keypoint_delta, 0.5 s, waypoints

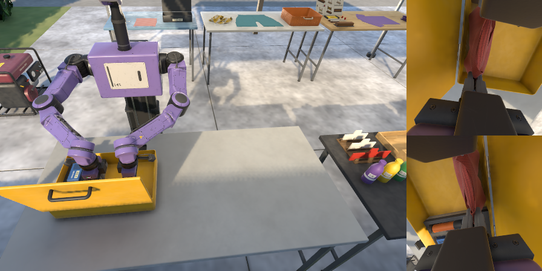R -406 819 537, 6 100 -1, 10 -1 -99, 8. L -276 819 548, -6 100 -2, -10 1 99, 8. Base. Camera 999, 2 70 71, 100 -3 0

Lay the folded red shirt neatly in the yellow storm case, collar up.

R500519509501501490500500499 L499519509501501489501500498 B500500500
